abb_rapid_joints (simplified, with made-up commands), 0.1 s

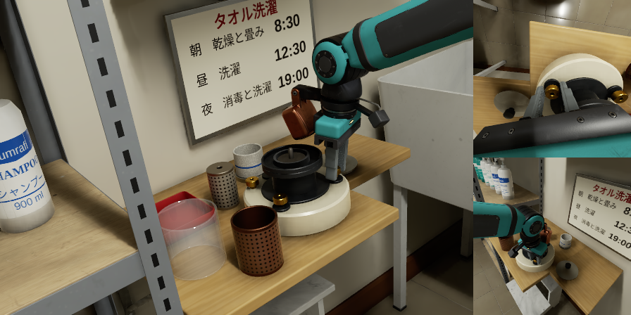R joints 1 -1 112 3 61 -18, 654 -1 76, 14 4 -99, -27 96 0, 31. Camera 59 667 518, 74 -54 -40, -64 -75 -16
MoveAbsJ [1.0,-1.2,112.4,2.5,60.9,-17.8], v10, fine, tool0;
g_MoveTo 31.4;

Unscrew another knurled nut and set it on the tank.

MoveAbsJ [1.0,-1.3,112.5,2.5,60.7,-17.2], v10, fine, tool0;
g_MoveTo 16.3;
